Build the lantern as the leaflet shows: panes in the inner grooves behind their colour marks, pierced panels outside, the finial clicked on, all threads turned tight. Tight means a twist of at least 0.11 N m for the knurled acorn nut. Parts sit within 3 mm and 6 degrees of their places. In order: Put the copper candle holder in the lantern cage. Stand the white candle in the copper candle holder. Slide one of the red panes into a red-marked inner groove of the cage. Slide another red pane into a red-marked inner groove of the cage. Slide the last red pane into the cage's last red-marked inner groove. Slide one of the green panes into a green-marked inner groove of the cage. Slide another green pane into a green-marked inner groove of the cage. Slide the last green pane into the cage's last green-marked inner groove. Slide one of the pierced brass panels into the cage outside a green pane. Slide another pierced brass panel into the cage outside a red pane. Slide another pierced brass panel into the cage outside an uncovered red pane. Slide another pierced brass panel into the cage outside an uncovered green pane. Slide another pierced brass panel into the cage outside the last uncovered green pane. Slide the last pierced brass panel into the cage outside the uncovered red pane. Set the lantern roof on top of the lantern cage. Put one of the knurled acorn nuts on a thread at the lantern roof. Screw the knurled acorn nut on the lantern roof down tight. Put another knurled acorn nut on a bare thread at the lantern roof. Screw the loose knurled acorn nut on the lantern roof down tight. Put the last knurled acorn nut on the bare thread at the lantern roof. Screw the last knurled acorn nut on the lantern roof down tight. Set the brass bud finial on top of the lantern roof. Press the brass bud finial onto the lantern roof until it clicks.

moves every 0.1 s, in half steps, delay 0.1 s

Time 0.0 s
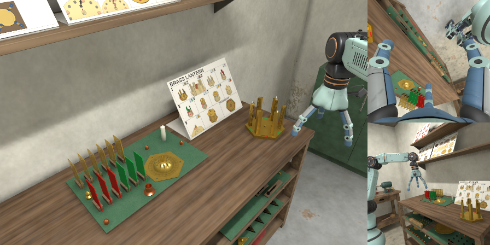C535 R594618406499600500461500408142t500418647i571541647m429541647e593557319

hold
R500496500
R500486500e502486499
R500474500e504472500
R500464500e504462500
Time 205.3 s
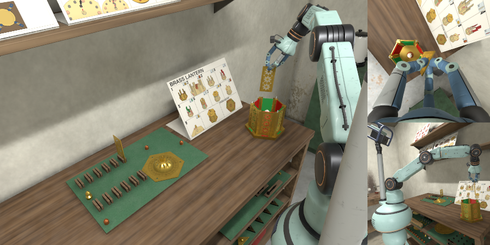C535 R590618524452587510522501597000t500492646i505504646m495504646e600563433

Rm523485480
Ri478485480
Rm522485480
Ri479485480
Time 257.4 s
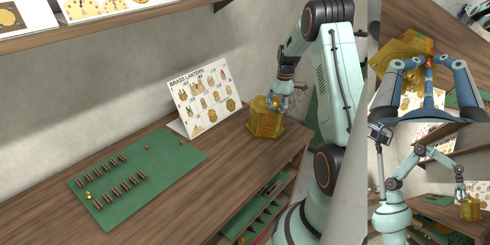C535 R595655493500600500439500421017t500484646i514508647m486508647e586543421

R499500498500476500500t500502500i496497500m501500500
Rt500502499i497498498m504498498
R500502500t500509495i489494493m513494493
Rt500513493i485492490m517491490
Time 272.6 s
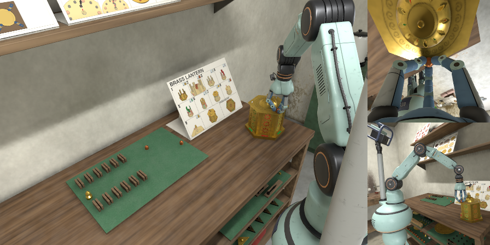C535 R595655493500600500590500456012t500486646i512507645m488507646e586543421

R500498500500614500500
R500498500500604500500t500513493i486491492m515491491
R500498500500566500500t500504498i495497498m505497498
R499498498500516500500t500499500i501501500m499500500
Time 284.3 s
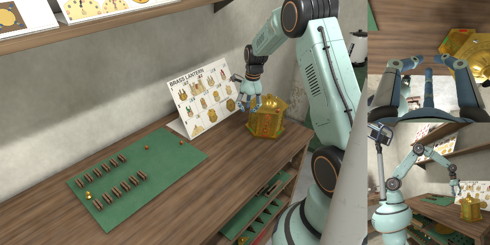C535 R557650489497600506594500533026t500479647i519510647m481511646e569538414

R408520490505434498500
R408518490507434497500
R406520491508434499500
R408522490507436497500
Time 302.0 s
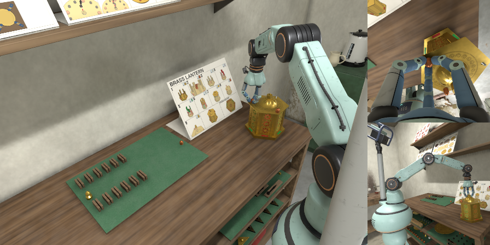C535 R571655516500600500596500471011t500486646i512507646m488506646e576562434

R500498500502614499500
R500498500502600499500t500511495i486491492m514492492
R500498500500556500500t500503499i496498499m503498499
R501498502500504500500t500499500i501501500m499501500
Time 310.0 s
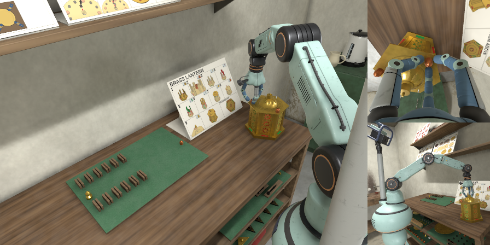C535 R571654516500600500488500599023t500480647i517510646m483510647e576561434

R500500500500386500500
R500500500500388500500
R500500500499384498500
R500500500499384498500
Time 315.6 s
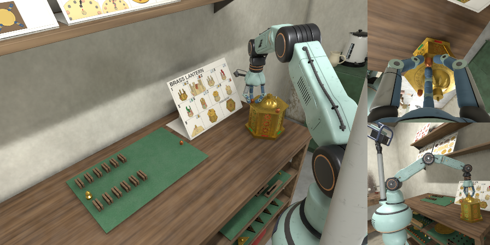C535 R571654516500600500582500557023t500480647i517510647m482510647e576562434

R500500500498384501500m500501500
R502500499497386499500
R500500500500388500500
R500500500500384500500
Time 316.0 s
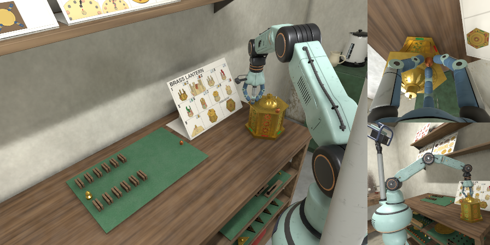C535 R571654516500600500499500600023t500480647i517510647m483510647e576562434

R500500500500386500500
R500500500500384500500
R500500500499386498500
R500500500497388499500
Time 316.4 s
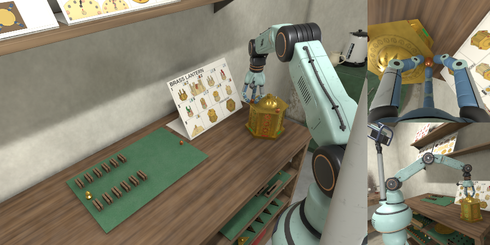C535 R571654516500600501430499571023t500480647i517510647m483510647e576561434

R500500500498386501500
R500500500500386500500
R500500500500384500500
R498500501500386500500
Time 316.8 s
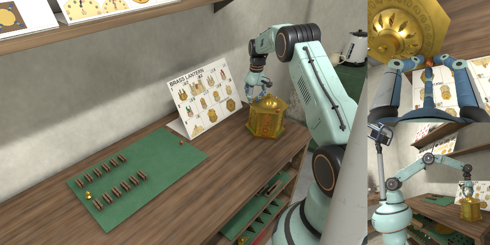C535 R571654516500600500400500493023t500480647i517510647m483510647e576562434

R500500500500386500500
R500500500500386500500t500505500i495497500m505497500
R500500500500386500500
R500500500500400500500t500505500i495497500m505497500
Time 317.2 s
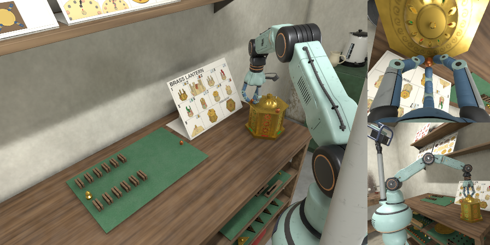C535 R571654516500600500441500419019t500483647i515509647m485509647e576562434

R500500500500444500500i495497500m505497500
R500500500500482500500t500505497i493496496m507496496
Rt500511494i486491491m515492491
Rt500517491i479487485m522489485
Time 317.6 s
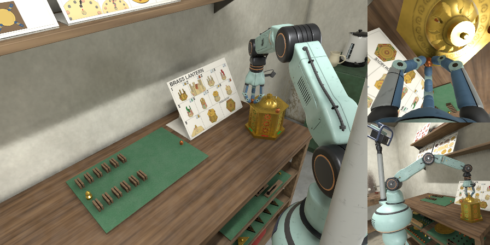C535 R571655516500600500474500403013t500485647i512508647m487506647e576562434

Ri480487486
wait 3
R500496500
hold
hold
R500496500500548500500
R500496500500596500500
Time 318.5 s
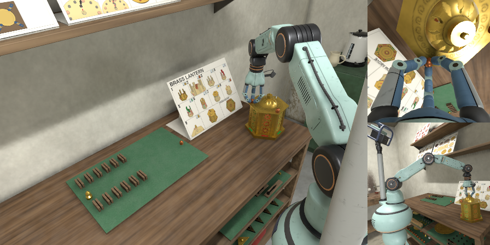C535 R571655516500600500469500405011t500486646i512507646m488507646e576562434

R500496500502612499500
R500496500502614499500
R498496501500614500500
R499496503500616500500
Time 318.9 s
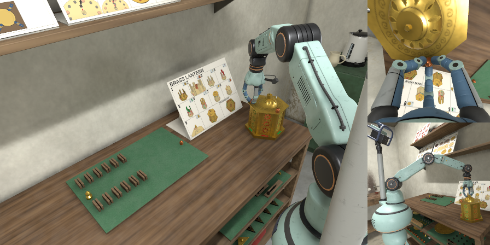C535 R571655516500600500408500461011t500486646i512507646m488507646e576562434

R501496502500614500500
R501496502500614500500
R501496502502616499500
R501496502502614499500
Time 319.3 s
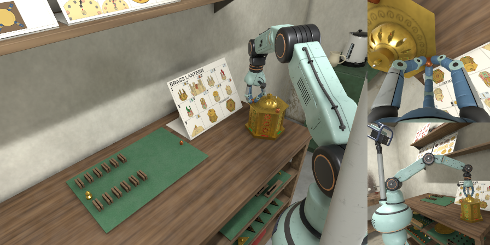C535 R571655516500600500411500545011t500486646i513506647m489507646e576562434

R501496502503614501500
R501496502503614501500
R501496502500616500500
R501496502500616500500t500516491i478490486m518488487
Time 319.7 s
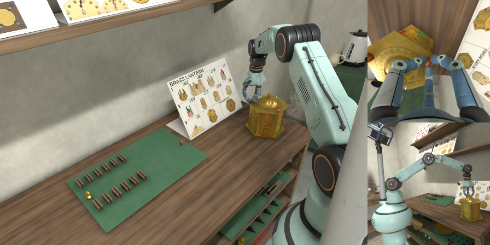C535 R571655516500600500477500597011t500486646i513506647m489507646e576562434

R501496502502614499500
R501496502502614499500
R501496502503614501500
R503496501503616501500
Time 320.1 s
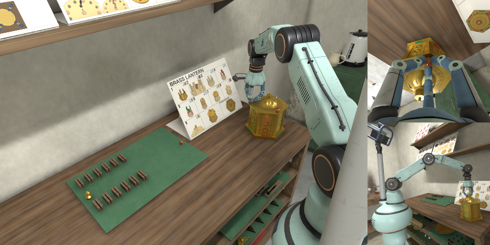C535 R571655516500600500559500581011t500485646i512506646m488506646e576562434

R503496501500616500500
R501496502500614500500
R500496500502616499500
R502496499502616499500i481488487m521490487
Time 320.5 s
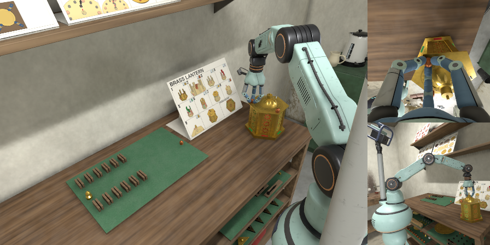C535 R571655516500600500600500507011t500486646i511507646m487506646e576562434

R502496499500616500500
R500496500500614500500
R500496500502614499500
R500496500502606499500t500512493i485491490m516491490
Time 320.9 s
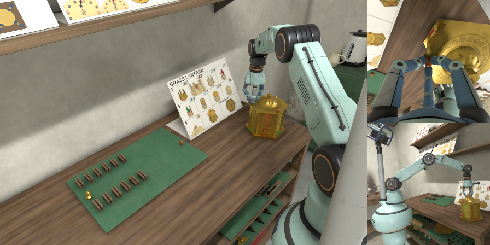C535 R571655516500600499570500428011t500486646i511507646m488507646e576562434

R500496500500568500500t500504498i495497497m506497497
R501496502500516500500t500499500i501500500m499500500
R501496502500460500500t500497500i502501500m497501500
R500498500500416500500t500495500i503501499m497501499
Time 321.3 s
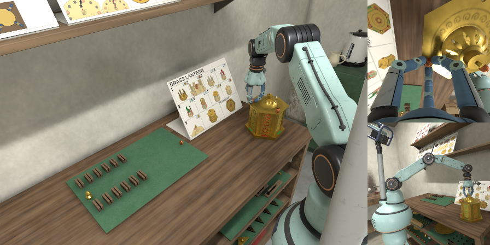C535 R571654516500600500541500409015t500485646i513508647m486508647e576562434

R499500498500398500500t500496500m498501499
R499500498500396500500t500499500i502501500
R500500500500396500500t500499500i502502500m499501500
R500500500500396500500m499501500
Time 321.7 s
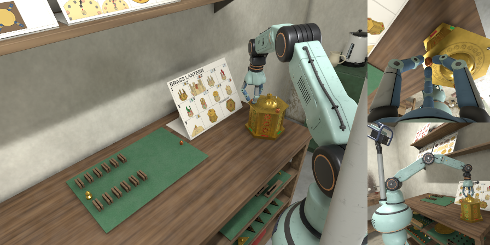C535 R571654516500600500593500462021t500481646i515509646m483509646e576562434

R500500500500396500500i502501500
R500500500500396500500
R500502500499396498500
R500500500497396499500m500501500
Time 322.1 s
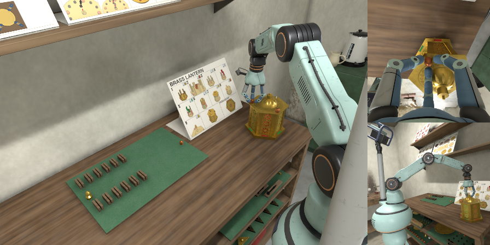C535 R571654516500600501592500540023t500480646i517510646m482509646e576561434

R500500500498396501500
R500500500500396500500t500504500i497498500m504499500
R500500500500396500500
R500500500500402500500t500504500i496498500m504498500
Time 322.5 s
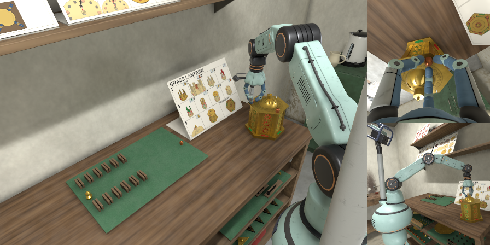C535 R571654516500600500527500596019t500483646i516509646m485509646e576562434

R500500500500440500500t500504500i496498500m504498500
Rt500499500i496498500m504498500
Ri499499500m501499500
Rt500506497i493496496m507495496
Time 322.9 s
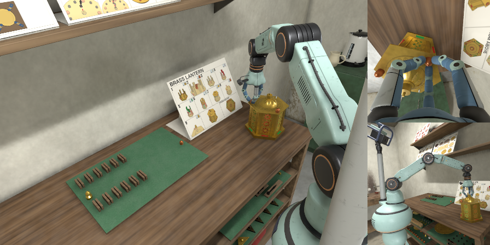C535 R571654516500600501500499600015t500483646i513508647m487508647e576561434

Rt500513494i485491490m515491490
Rt500518492i479488486m521488486
Rt500516492i481489487
hold
R501500502500522500500t500519489i476486482m524486482
R501500502500564500500t500520488i475485481m525485481
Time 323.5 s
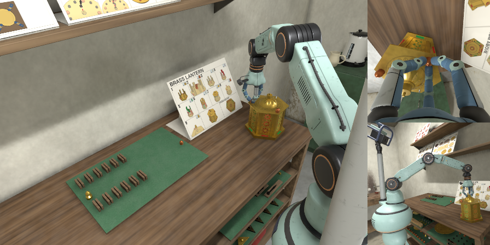C535 R571654516500600500503500600010t500487645i511507645m489507645e576562434

R502500499500594500500
R502500499500604500500i474486481
R500500500500606500500
R502500499502606499500
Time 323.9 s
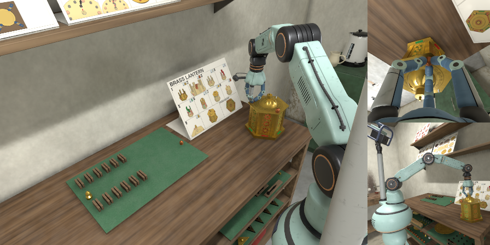C535 R572654516500600500558500581009t500487645i512506645m490507645e576562434

R502500499502604499500
R503500501500604500500
R503500501500604500500
R502500499502604499500
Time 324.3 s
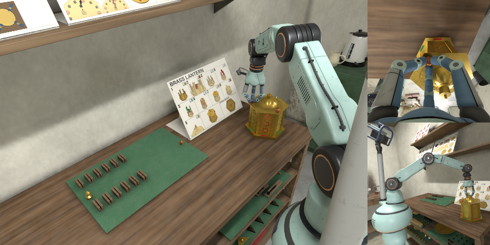C535 R572654516500600500599500515009t500487645i512506645m490507645e576562434

R502500499502604499500
R502500499500604500500t500521487i474488481
R502500499500604500500
R502500499502606499500
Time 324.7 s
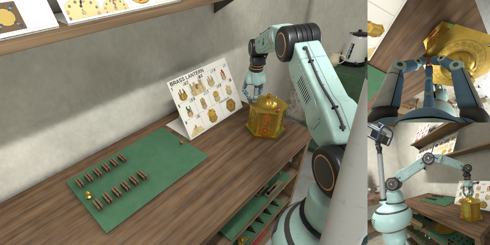C535 R571654516500600500581500441009t500487645i511506645m490506645e576561434

R502500499502580499500t500511495i486493492m513492492
R503500501500540500500t500499500i500499500m501500500
R503500501500486500500t500498500i502501500m499501500
R501502502500432500500t500496500i503501500m498501500
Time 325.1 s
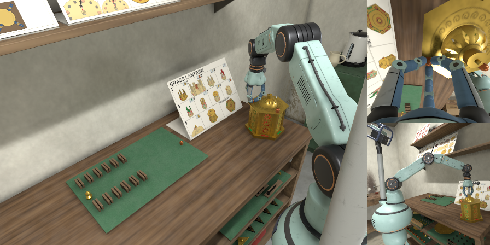C535 R571654516500600500536500407011t500486646i512506646m489507646e576561434

R500502500500400500500m499501499
R500502500499392498500
R500500500499390498500t500501500
R500500500498390501500t500501500
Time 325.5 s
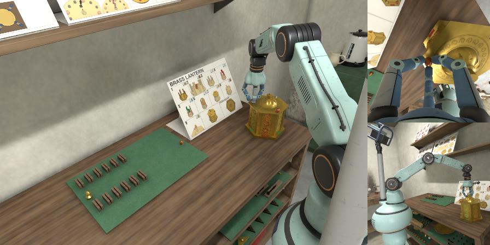C535 R572654516500600501584500446017t500482646i514507646m486508646e576561434

R500500500498392501500
R500500500500392500500t500499500i502501500m498501500
R500500500500392500500t500498500
R500500500500392500500i501502501m498501501
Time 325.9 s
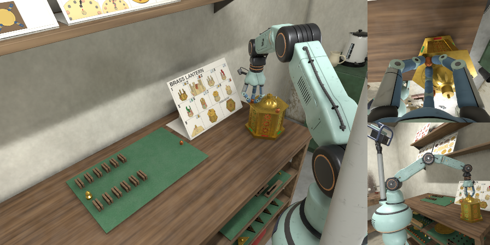C535 R571654516500600500597500526017t500483646i515508646m486509645e576562434

R500500500498392501500i501502501m498501501
R500500500498392501500t500499501
R501500502500392500500t500503501i496498500m503498501
R500500500500392500500
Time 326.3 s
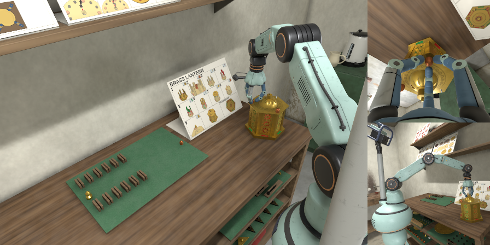C535 R571654516500600500547501588022t500481646i516510647m484510646e576562434

R500500500500416500500t500505500i496497500m504497500
R500500500500458500500t500505500i500499500m505497500
Rt500501499i499499499m501499499
Rt500509495i488492493m512494493
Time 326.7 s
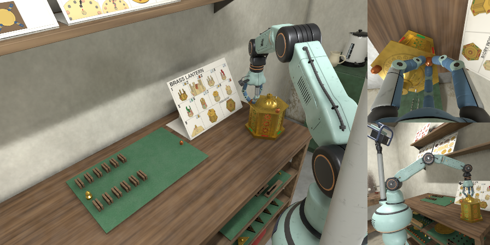C535 R572654516500600500490500599015t500485647i514509647m487507647e576562434

Rt500515491i479487487m520489487
Rt500516491i479487486m521489486
Rt500515492m520490487
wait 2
Ri481487487
R499502498
hold
Rt500516492i479486486m521490487
Rt500518490i477484483m523489484
R499502498500508500500t500521488i473482479m527487480
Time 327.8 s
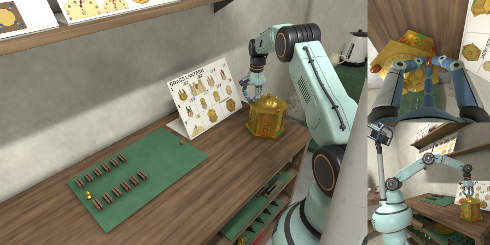C535 R572654516500600500490500599011t500487646i512508646m489506646e576562434

R499502498500540500500
R497502499500576500500
R497502499500594500500
R497502499500590500500
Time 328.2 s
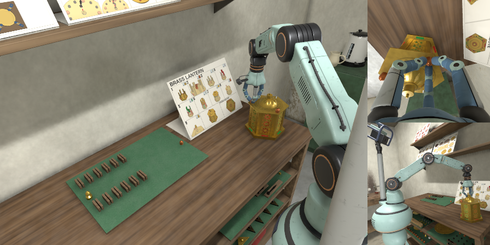C535 R572654516500600500519500598010t500487645i512508646m489506646e576561434

R498502501500556500500
hold
hold
R498502501500500500500
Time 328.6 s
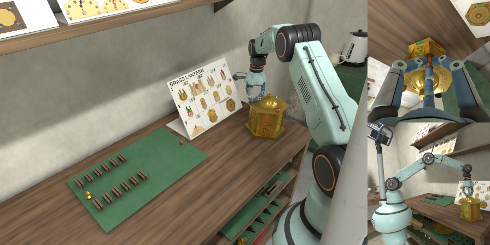C535 R572654516500600500559500581010t500487645i512507646m490507646e576562434

hold
hold
R498502501500538500500
R498502501500580500500
